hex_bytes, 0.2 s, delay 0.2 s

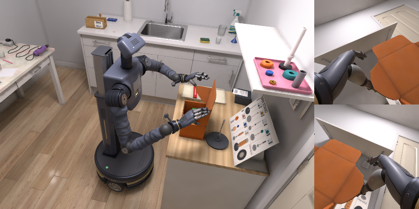R 305 827 900, 94 26 24, 26 -96 6, 96, tips 18 -12 123, 21 106 124, 4 106 125, -13 107 122, -28 104 102. L 368 825 1234, 79 26 -56, -21 97 15, 96, tips 18 12 123, 24 -106 124, 6 -106 125, -10 -40 66, -21 -39 59. Base. Camera 1079, 4 64 77, 100 -6 0

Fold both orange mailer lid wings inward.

9328478077EB8327E40008008008008008008008008008008008008008008008009367BC80A7FD8368100007E98097FA800800800800800800800800800800800800800800800
